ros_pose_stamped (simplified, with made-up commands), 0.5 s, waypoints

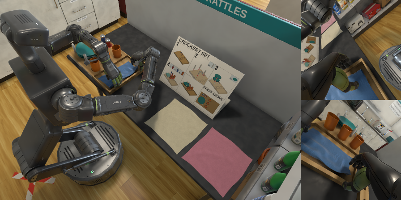R 532 -15 851, -2 13 -99, -6 99 13, 57, tips 15 10 124, 21 82 125, 4 83 125, -13 83 122, -28 84 109. L 330 -23 852, -2 13 -99, -7 99 13, 56, tips 15 -11 124, 21 -83 125, 4 -82 126, -13 -82 122, -28 -84 109. Base. Camera 21 -759 1753, 37 44 -82, 76 -65 0
right_pose: {position: {x: 0.5319, y: -0.0154, z: 0.8514}, orientation: {x: 0.030, y: -0.997, z: -0.067, w: 0.006}}
right_gripper: {position: 0.0571}
right_thumb: {thumb_x: 0.0152, thumb_y: 0.0103, thumb_z: 0.1243}
right_index: {index_x: 0.0211, index_y: 0.0824, index_z: 0.1253}
right_middle: {middle_x: 0.0037, middle_y: 0.0825, middle_z: 0.1254}
right_ring: {ring_x: -0.0127, ring_y: 0.0831, ring_z: 0.1217}
right_little: {little_x: -0.0277, little_y: 0.0840, little_z: 0.1093}
left_pose: {position: {x: 0.3303, y: -0.0228, z: 0.8518}, orientation: {x: 0.034, y: -0.997, z: -0.065, w: 0.006}}
left_gripper: {position: 0.0562}
left_thumb: {thumb_x: 0.0146, thumb_y: -0.0112, thumb_z: 0.1243}
left_index: {index_x: 0.0208, index_y: -0.0825, index_z: 0.1252}
left_middle: {middle_x: 0.0040, middle_y: -0.0823, middle_z: 0.1257}
left_ring: {ring_x: -0.0125, ring_y: -0.0819, ring_z: 0.1215}
left_little: {little_x: -0.0276, little_y: -0.0842, little_z: 0.1093}
base: {forward: 0.0000, left: 0.0000, turn_left: 0.000}

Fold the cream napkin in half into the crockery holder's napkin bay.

right_pose: {position: {x: 0.5345, y: -0.0531, z: 0.9200}, orientation: {x: 0.030, y: -0.999, z: -0.020, w: 0.003}}
right_gripper: {position: 0.0579}
right_thumb: {thumb_x: 0.0153, thumb_y: 0.0103, thumb_z: 0.1243}
right_index: {index_x: 0.0210, index_y: 0.0827, index_z: 0.1253}
right_middle: {middle_x: 0.0037, middle_y: 0.0828, middle_z: 0.1254}
right_ring: {ring_x: -0.0126, ring_y: 0.0835, ring_z: 0.1217}
right_little: {little_x: -0.0278, little_y: 0.0860, little_z: 0.1097}
left_pose: {position: {x: 0.3336, y: -0.0611, z: 0.9208}, orientation: {x: 0.033, y: -0.999, z: -0.023, w: 0.006}}
left_gripper: {position: 0.0571}
left_thumb: {thumb_x: 0.0147, thumb_y: -0.0108, thumb_z: 0.1243}
left_index: {index_x: 0.0207, index_y: -0.0828, index_z: 0.1252}
left_middle: {middle_x: 0.0041, middle_y: -0.0822, middle_z: 0.1256}
left_ring: {ring_x: -0.0125, ring_y: -0.0831, ring_z: 0.1216}
left_little: {little_x: -0.0275, little_y: -0.0858, little_z: 0.1097}
base: {forward: 0.0000, left: 0.0001, turn_left: 0.000}
